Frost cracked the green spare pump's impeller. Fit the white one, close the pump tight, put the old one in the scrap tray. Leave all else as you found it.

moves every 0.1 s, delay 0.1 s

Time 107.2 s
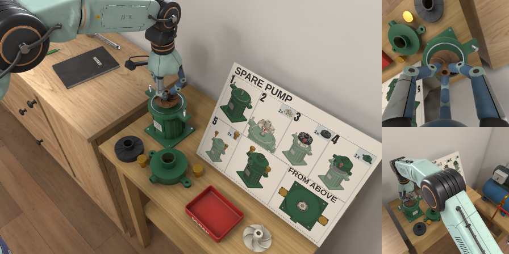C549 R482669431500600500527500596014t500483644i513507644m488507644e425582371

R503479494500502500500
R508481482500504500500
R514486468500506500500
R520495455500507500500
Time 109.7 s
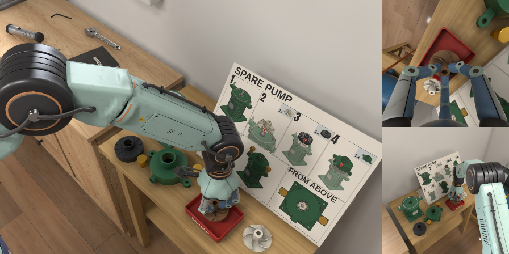C549 R514697355500600500565500576013t500483644i513507644m488506643e445584339

R499516499
R500514500500501500500
R500509500
R500504500
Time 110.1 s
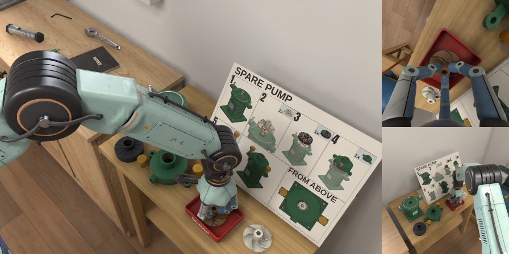C549 R514703355500600500566500575013t500483644i513507644m488506643e447588340

R500502500
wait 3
R500500500
R500501500
hold
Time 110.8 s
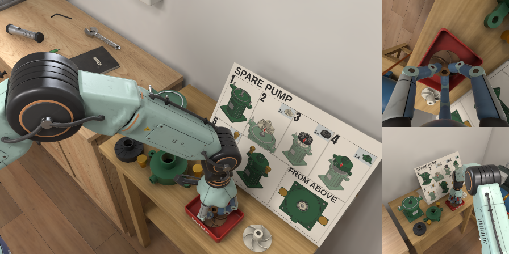C549 R514704355500600500566500575013t500483644i513507644m488506643e447589340

hold
Ri480487486m519488487
hold
Rt500513493i485490490m515491490
Rt500504498i495496497m505497497
R500499500t500499500i501501500m499501500
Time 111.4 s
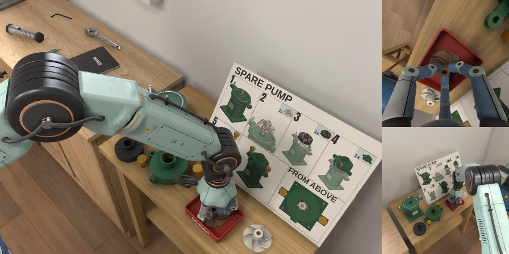C549 R514704355500600500566500575013t500483644i513507644m488506643e448589340

Rt500497500i502501500m498501500
Rt500498500
hold
hold
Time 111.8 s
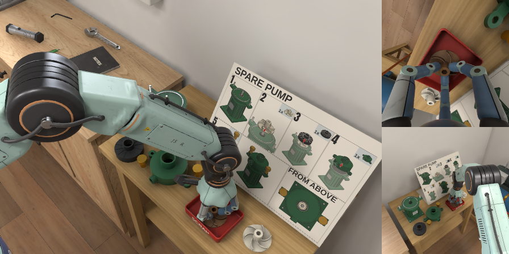C549 R514704355500600500566500575019t500480644i515508644m485507644e447589340

R500498500
R500495500500500499500
R500489499501500495500
R500484499503501490500
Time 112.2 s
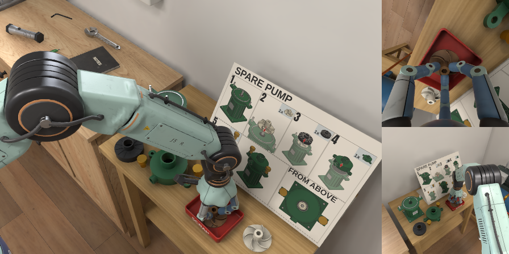C549 R514703355501600500566500575019t500480644i515508644m485507643e447588340

R504481496505505486500i502502501m498502501
R509481493506509483500t500498501i505503502m495504502
R517484489506513484500t500496502i505504502m494504503
R523487486507517486500i504503502m495504502
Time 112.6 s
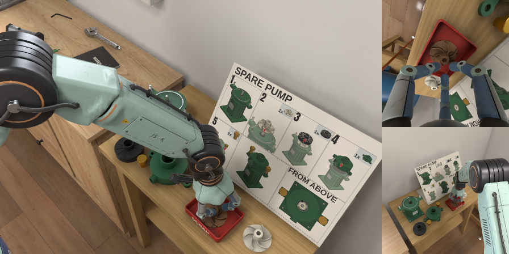C549 R517696354520598506569482570022t500480645i517509645m484508644e441577337

R529491483507520490500t500497501i503502501
R533494481507522494500t500498501m498502501
R533497481506521499500i502501500
R531500482505520505500t500499500
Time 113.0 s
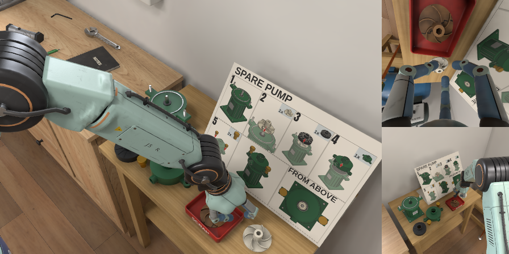C549 R529691347537593507582464545032t500475646i521512646m479512646e441577334

R526504486503517510500
R522509490501513514500
R515512494499508516500
R509512496498504517500
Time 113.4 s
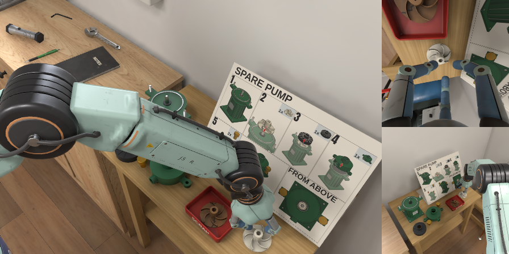C549 R540693340525597503594475521034t500475646i522513646m478513647e450589331

R504511498498502516500
R502508500498501513500
R500504500499500507500
R500502500
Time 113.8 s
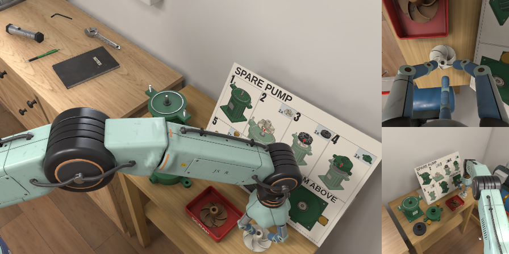C549 R542697339502600500598498517035t500474646i522513646m478513647e458610330

R500500500
hold
hold
R499501500
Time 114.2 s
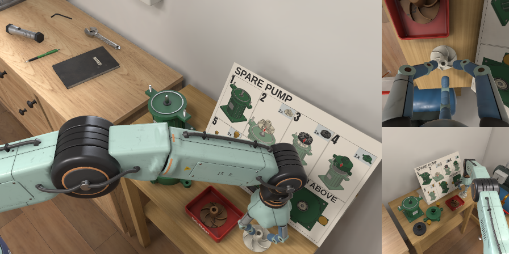C549 R542698339500600500598500518035t500474646i522513646m478513647e459612330

R498502500m501499499
R497504500t500505498i494497498m507496497
R497507500t500501500i499500500m501499500
R498511500t500505498i493496497m507496497
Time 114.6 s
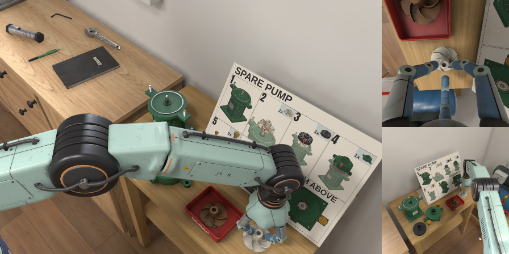C549 R541699339500600500598500518028t500477646i520511646m482511645e459611330

R499514500t500502501i498499501m501499501
R500512500t500508501i494496501m502499501
R500508500t500502501i499499502m501500502
R500504500t500504501i497498501m503499501
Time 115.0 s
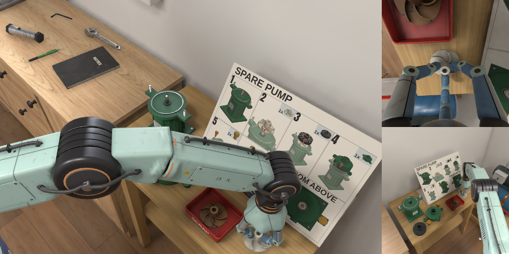C549 R541704339500600500598500518020t500482646i516509646m484509646e459613330

Rt500501500i499500500m502499500
Rt500510496i488493494m511494494
Rt500517491i478488486m520488487
Rt500521488i474485481m525485482
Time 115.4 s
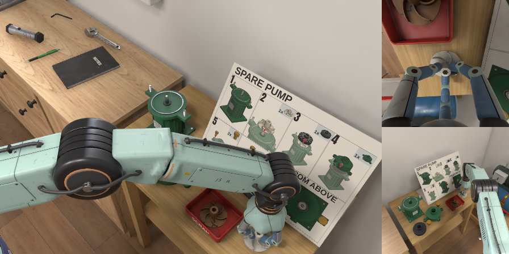C549 R541705339500600500598500518015t500485646i513508646m486508646e459614330

hold
R500499500t500521488i475485481m525486482
R500495500500499500500
R499489502
